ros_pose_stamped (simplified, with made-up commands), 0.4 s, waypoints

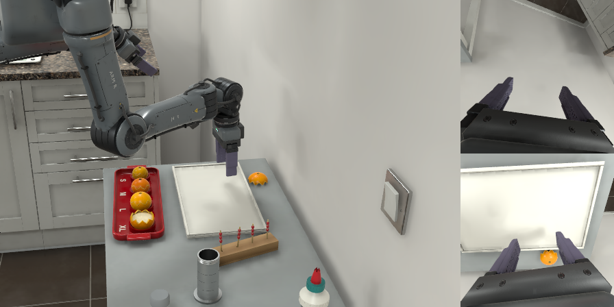R 446 -82 77, 3 -1 -100, 15 99 0, 73. L 375 342 248, 73 18 -66, 2 96 28, 94. Base. Camera -244 -1402 854, 42 79 -45, 89 -46 3
right_pose: {position: {x: 0.4456, y: -0.0823, z: 0.0766}, orientation: {x: 0.073, y: 0.997, z: -0.003, w: 0.015}}
right_gripper: {position: 0.0733}
left_pose: {position: {x: 0.3753, y: 0.3416, z: 0.2481}, orientation: {x: 0.065, y: 0.910, z: 0.127, w: 0.390}}
left_gripper: {position: 0.0940}
base: {forward: 0.0000, left: 0.0000, turn_left: 0.000}

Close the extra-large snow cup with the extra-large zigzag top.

right_pose: {position: {x: 0.5424, y: -0.0784, z: 0.0650}, orientation: {x: 0.118, y: 0.993, z: -0.005, w: 0.024}}
left_pose: {position: {x: 0.3753, y: 0.3417, z: 0.2479}, orientation: {x: 0.065, y: 0.910, z: 0.127, w: 0.390}}
base: {forward: -0.0001, left: -0.0001, turn_left: 0.000}
